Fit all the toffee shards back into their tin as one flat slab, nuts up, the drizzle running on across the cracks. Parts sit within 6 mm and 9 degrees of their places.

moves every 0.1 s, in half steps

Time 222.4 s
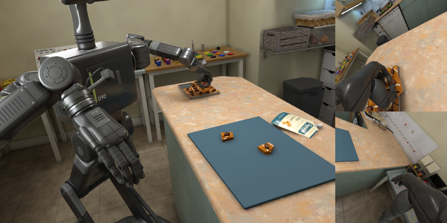C525 R466583362500600500579500439096t515488623i521606624m504606625r487607622l472604602e381570351 L542624584501600500425500434003t519467607i518443609m507455563r490457556l478459550e453558600

L480500565499424502500e516518502
L479498565499424502500
L479500563502426501500
L477496564502424501500
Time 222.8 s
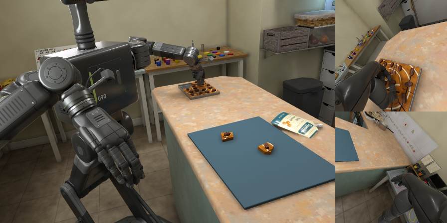C525 R466583362500600500579500439096t515488623i521606624m504606625r487607622l472604602e381570351 L538624597501600499466499406003t519467607i518443609m507455563r490457556l478459550e456561600

L474498565502424501500
L474498565499424502500
L473500567499426502500e529478502
L472500564499426502500e535460502
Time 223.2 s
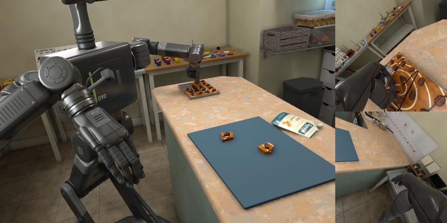C525 R466583362500600500579500439096t515488623i521606624m504606625r487607622l472604602e381570351 L533625610500600499516499401003t519467607i518443609m507455563r490457556l478459550e461562600

L470500564502426501500e538452501
L470502564502424501500e534474500
L470504564502426501500e537478498
L473508556500434500500e530488498
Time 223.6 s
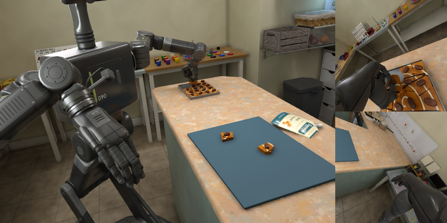C525 R466583362500600500579500439096t515488623i521606624m504606625r487607622l472604602e381570351 L527626623500600500561499421003t519467607i518443609m507455563r490457556l478459550e467555600

L478510547500446500500e526502499
L484512532500462500500e522508499
L491514518502478501500e517512500
L496510505502490501500
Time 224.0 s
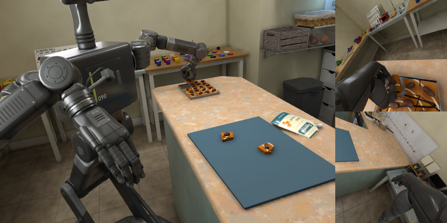C525 R466583363500600500579500439096t515488623i521606624m504606625r487607622l472604602e381570351 L524629630500600500581500441003t519467607i518443609m507455563r490457556l478459550e472555600

hold
hold
hold
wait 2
L499496496
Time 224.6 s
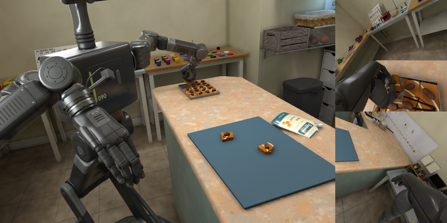C525 R466583362500600500579500439096t515488623i521606624m504606625r487607622l472604602e381570351 L524629631500600500582500442003t519467607i518443609m507455563r490457556l478459550e472556600

L500496494
hold
hold
hold
L501504496500512500500
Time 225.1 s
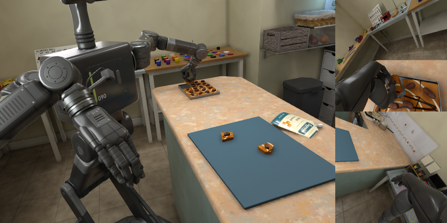C525 R466583362500600500579500439096t515488623i521606624m504606625r487607622l472604602e381570351 L524629630500600500582500442003t519467607i518443609m507455563r490457556l478459550e472556600

L502510494501520498500
L502516494501518498500
L501516496t499493496
L503516497
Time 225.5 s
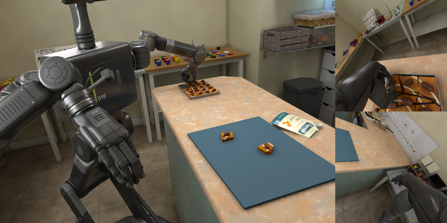C525 R466583362500600500579500439096t515488623i521606624m504606625r487607622l472604602e381570351 L524632630501600500576499435003t519467607i518443609m507455563r490457556l478459550e471556600

L505512498
L505508498
L503504497
hold
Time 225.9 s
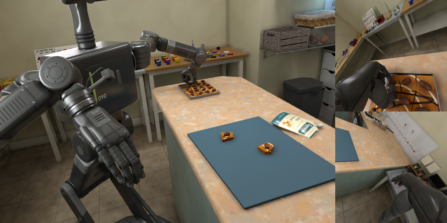C525 R466583362500600500579500439096t515488623i521606624m504606625r487607622l472604602e381570351 L525635630501600500576499435003t518467607i518443609m507455563r490457556l478459550e472557600

hold
hold
L501500498t500496498i501505497
Lt500500499i500501500
Lt500501500i500499500
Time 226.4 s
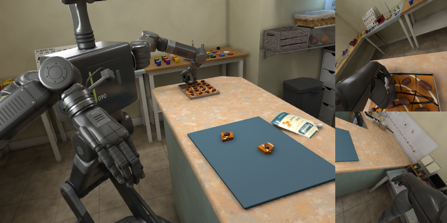C525 R466583362500600500579500439096t515488623i521606624m504606625r487607622l472604602e381570351 L524635630501600500576499435004t518468607i518442609m507455563r490457556l478459550e472557600

L501496498t500502500i500498500
Lt500503501i500497500
L501492498t500503500i499497500
L499480496t499508500i499491500m500501504r500502503l501502502
L501468492500502500500t499508500i499490499m500501506r500501503l501502505
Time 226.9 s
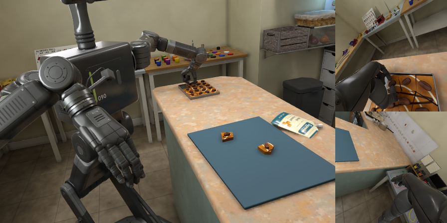C525 R466583363500600500579500439096t515488623i521606624m504606625r487607622l472604602e381570351 L525634630501600500576499435011t518472607i518437609m507455564r490458557l478459551e472556600

L511460470500512500500t499504500m500500506r500502507l500501504
L523460442500522500500m499500506r500501505l500501506
L541468406500536500500m499500505r500500503e504492499
L550480382500546500500m500501504r500500502e518496498
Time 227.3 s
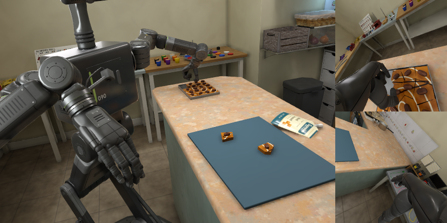C525 R466583362500600500579500439096t515488623i521606624m504606625r487607622l472604602e381570351 L528627621501600500567499426019t517476607i517430608m506456572r490459563l478461558e471553600

L557490367500552500500r500500502l501500502e536500496
L556496365500554500500m500500501e550500493
L556496365500554500500r500500501e557500491
L551498365500554500500r500501501e562506488
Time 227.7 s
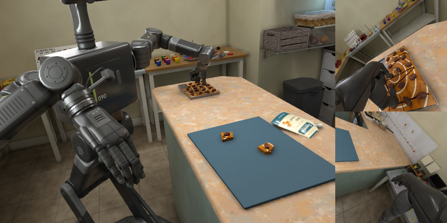C525 R466583362500600500579500439096t515488623i521606624m504606625r487607622l472604602e381570351 L539626595501600500537499407018t517476607i517430608m506457574r490459565l479461560e479553599

L550498363500554500500e575510481
L550498363500554500500e581510476
L548498362500552500500e585510471
L548496362500554500500
